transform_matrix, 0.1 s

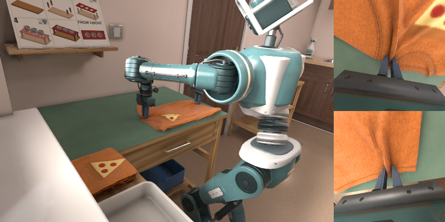R 517 -212 15, 0 1 -100, 100 1 0, 14. L 514 212 14, 0 1 -100, -100 -1 0, 9. Base. Camera -373 836 516, 69 -61 -39, -64 -77 7
right matrix: -0.015 1.000 0.004 0.517 1.000 0.015 0.010 -0.212 0.010 0.004 -1.000 0.015; gripper: 0.014
left matrix: 0.011 -1.000 0.003 0.514 -1.000 -0.011 0.006 0.212 -0.005 -0.004 -1.000 0.014; gripper: 0.009
base: 0.000 0.000 0.000

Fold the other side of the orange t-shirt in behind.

right matrix: -0.006 1.000 0.001 0.517 1.000 0.006 0.001 -0.212 0.001 0.001 -1.000 0.011; gripper: 0.009
left matrix: 0.011 -1.000 0.001 0.514 -1.000 -0.011 0.007 0.213 -0.007 -0.001 -1.000 0.010; gripper: 0.005
